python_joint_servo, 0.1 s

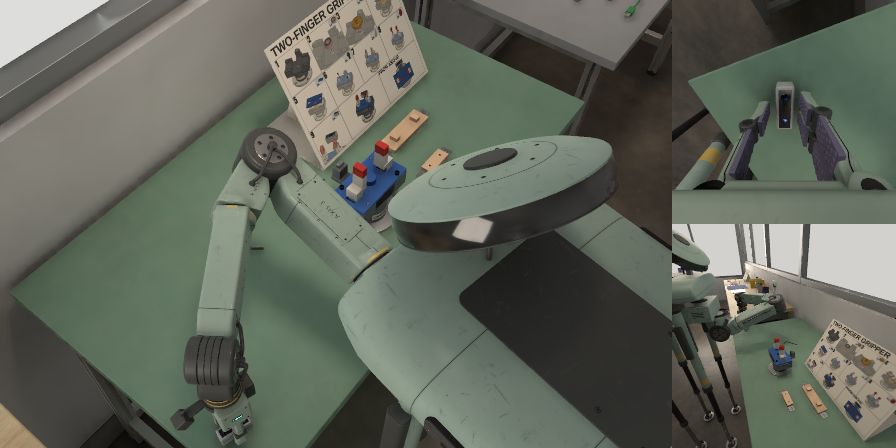R joints 0 108 -78 135 -69 86 53, 328 309 35, 0 0 -100, 99 -12 0, 36. Torso joints 610. Base. Camera -106 454 1173, 45 -39 -80, -65 -76 0
arm.servo_j([-0.007, 1.882, -1.363, 2.355, -1.206, 1.494, 0.931])
arm.gripper.move(0.036)
torso.move(0.610)
base.move(0.000, 0.000, 0.000)

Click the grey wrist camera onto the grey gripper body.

arm.servo_j([-0.005, 1.877, -1.375, 2.361, -1.219, 1.488, 0.932])
